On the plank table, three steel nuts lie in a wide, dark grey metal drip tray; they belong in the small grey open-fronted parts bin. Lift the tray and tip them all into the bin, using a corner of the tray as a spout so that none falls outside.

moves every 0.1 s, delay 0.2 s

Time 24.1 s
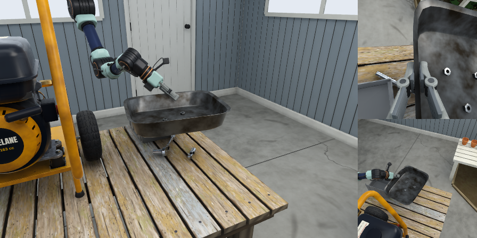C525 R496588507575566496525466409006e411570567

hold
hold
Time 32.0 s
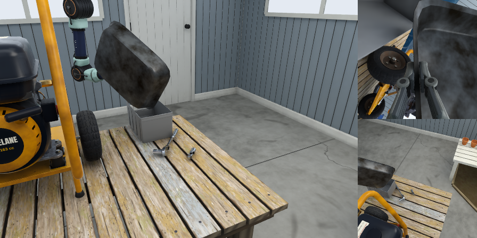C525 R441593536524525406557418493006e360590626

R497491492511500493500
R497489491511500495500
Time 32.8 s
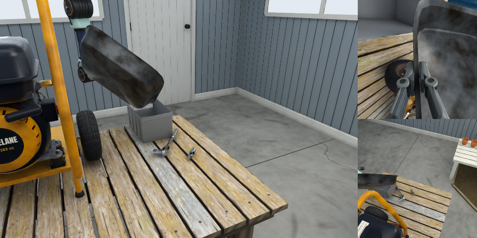C525 R440586529533556423545420461006e371591621

R502492489513496496500
R507492488514496495500
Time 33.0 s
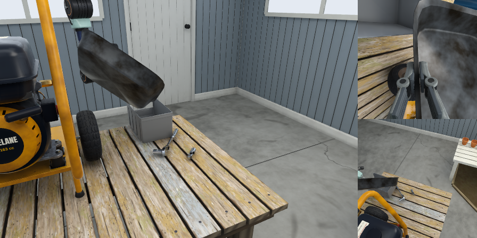C525 R439585527536563431545424454006e375591616

R513491486515496493500
R523490485514498491500
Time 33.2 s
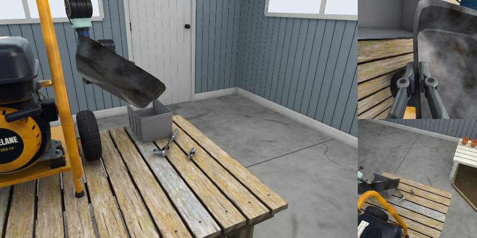C525 R440584525540569440544428446006e379590610

R532490487513499490500
R539491488513500489500
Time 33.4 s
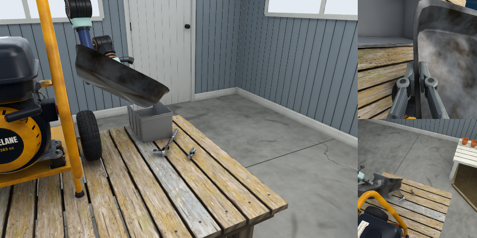C525 R443582522546574451542434438006e384588602

R540493488512500488500
R543497489512500488500
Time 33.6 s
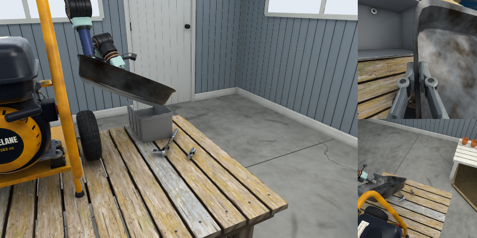C525 R451580519551576461538439431006e388585594

R545500490513500488500
R548503491513500488500
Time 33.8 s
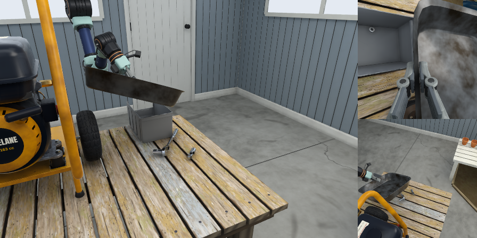C525 R459579517558576469533444424006e392582588

R550507491512500488500
R547511493510501490500
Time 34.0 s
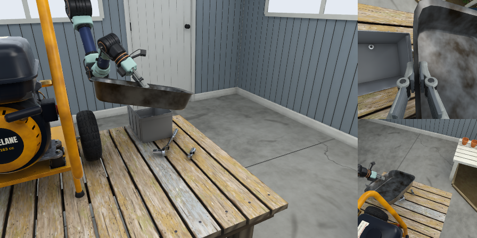C525 R469580515564574479529451418006e396579583

R541514495507501492500
R531513497503501495500
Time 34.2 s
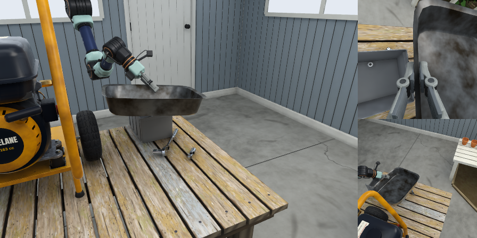C525 R480582513570570487526458413006e399575578

R522511498501501497500
R512506499
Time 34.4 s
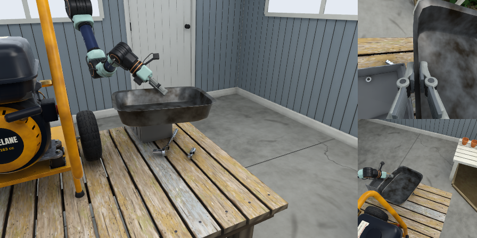C525 R488585512574567492524463410006e403573576

R504502500
hold
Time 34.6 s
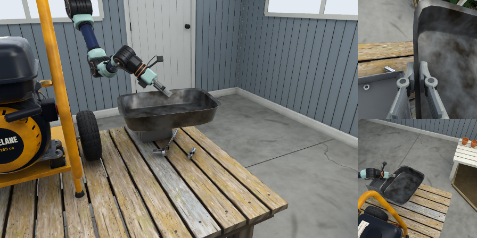C525 R492587512575566493523465409006e405571575

hold
R500499499499499500500
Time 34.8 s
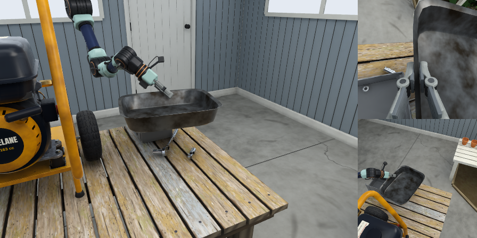C525 R492587512574566492522464409006e405571575

hold
R500499499 B503501500
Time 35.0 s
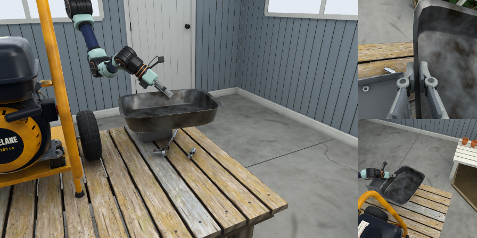C525 R492587512574566492522464409006e405571575

B511503500
B522506500
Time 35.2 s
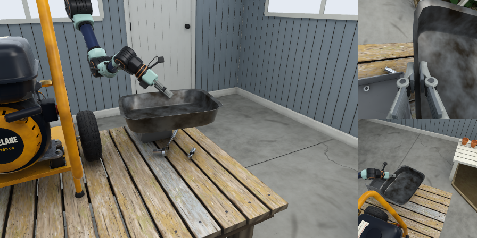C525 R492588512574566493523465409006e405571575

B534510500
B544513500
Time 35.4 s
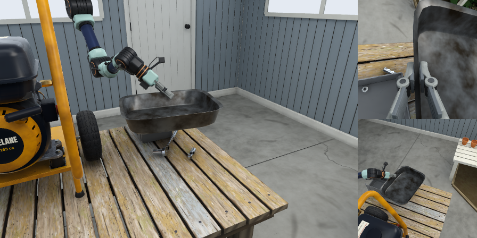C525 R494588510574566493523465409006e406571574

B552515500
B559516500
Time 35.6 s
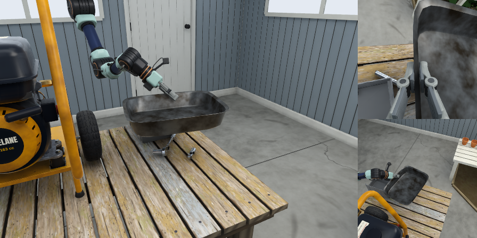C525 R499588504574566493523465409006e411571568

B563517500
B565518500
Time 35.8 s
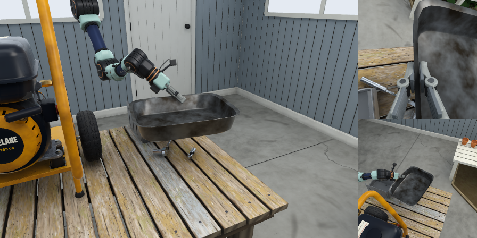C525 R507588495574566493523465409006e418571560

B565519500
B562518500
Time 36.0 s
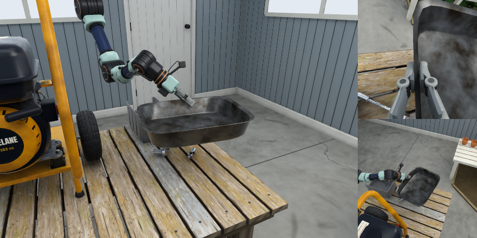C525 R516588484574566493523465409006e427571550

B556516500
B549514500
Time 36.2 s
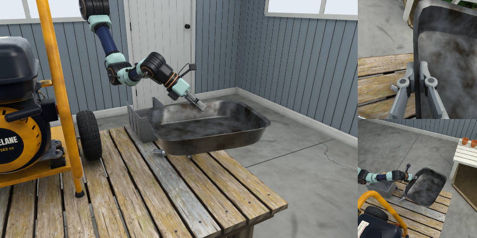C525 R526588473574566493523465409006e437571539

B542512500
B532509500
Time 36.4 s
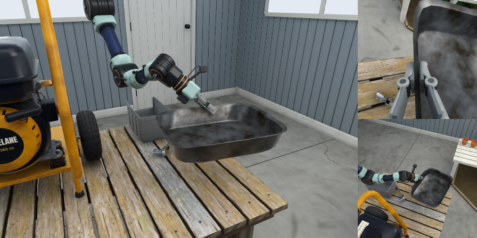C525 R534588464574566493523465409006e445571529

B520505500
B508502500
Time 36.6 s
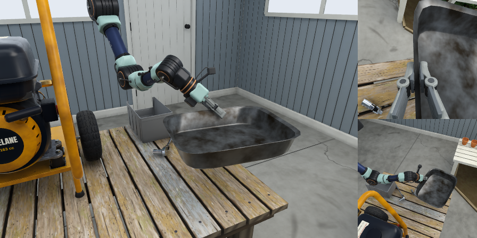C525 R540587458574566493523465409006e451571522

hold
hold
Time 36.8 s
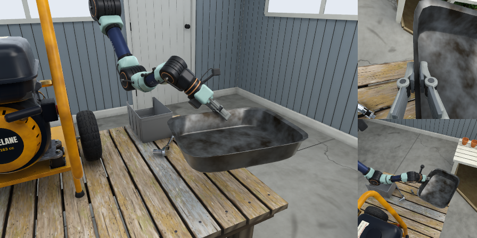C525 R542587455574566493523465409006e455571518

hold
hold
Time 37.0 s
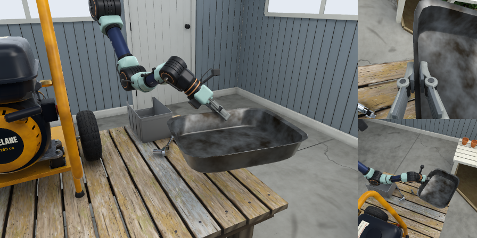C525 R542588455574566493523465409006e455571518

hold
R500513500
R500528500
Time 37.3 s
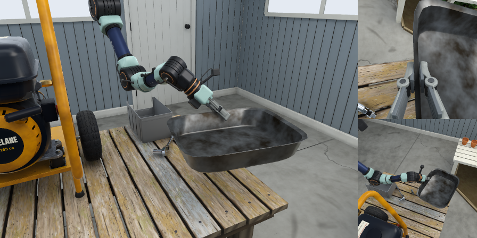C525 R542588455574566493523465409006e455571518

R499540502499500500500
R499544500
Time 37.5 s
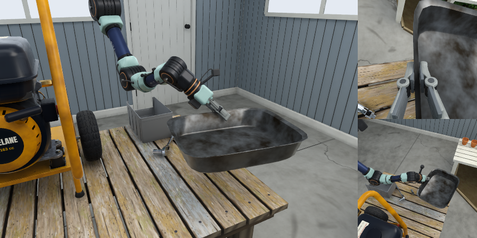C525 R542589455574566493523464409006e455571518

R499545500
R499544500498500501500
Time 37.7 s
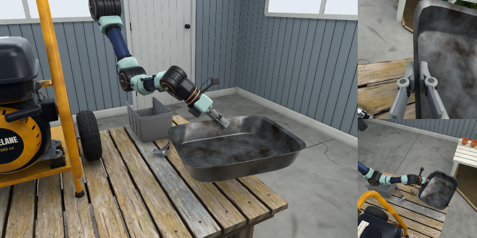C525 R542598456575566494524465409006e454572520

R499540501
R499533500
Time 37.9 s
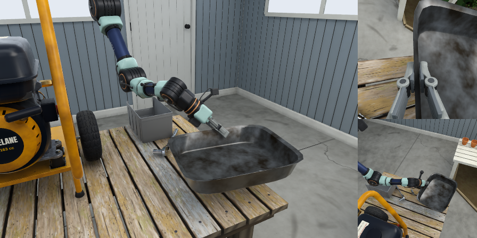C525 R542607456575566494524465409006e453573520

R499527500
R499521500
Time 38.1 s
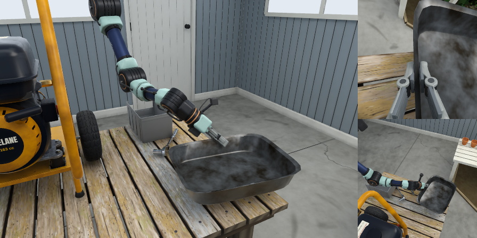C525 R542616456575566495524465409006e453573520

R500517499
R500513499
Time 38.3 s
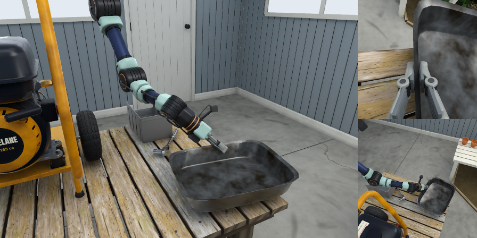C525 R542622456574566494524465409006e453573520

R500506499
hold
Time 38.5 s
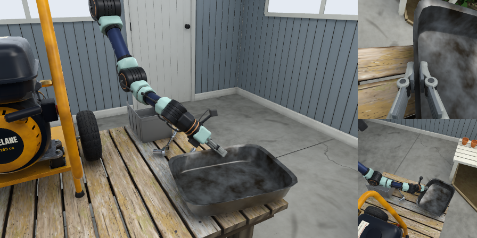C525 R542626456574567494524465409006e454572520

hold
R500501500501500500540
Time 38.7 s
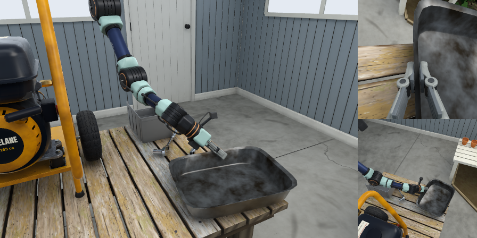C525 R542628456574567494524465409006e454572519

R500501500501500500540
R500501500499500500540
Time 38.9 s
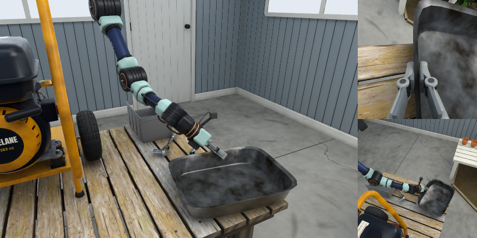C525 R542628456574567494524465409006e454572519

R499501501499500500536
hold
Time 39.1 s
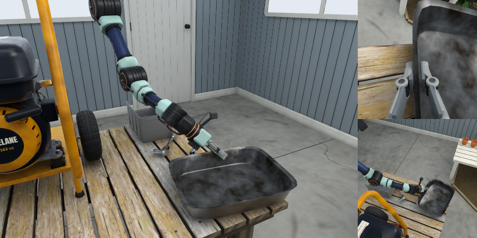C525 R542627456574567495524467409014e454572519

hold
hold
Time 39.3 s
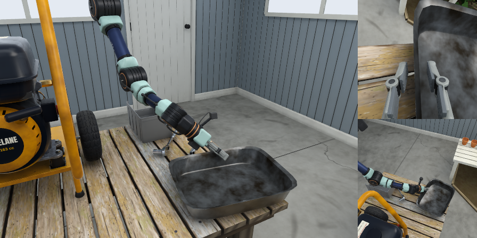C525 R542628456574567495524466409039e454572519

hold
R498496501
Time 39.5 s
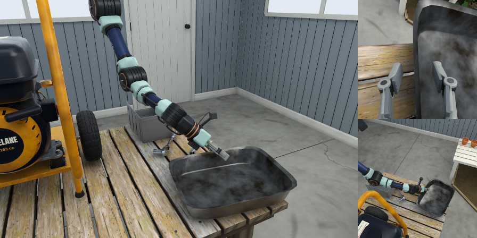C525 R541628456574567494524466409050e454572519

R493487503
R487477505
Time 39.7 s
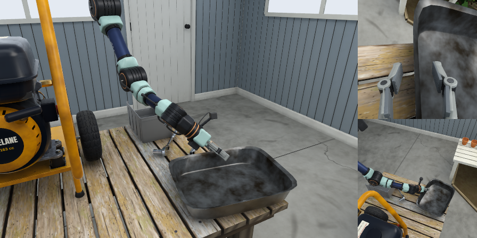C525 R541628456574567494524466409050e454572519

R482468507
R478461507
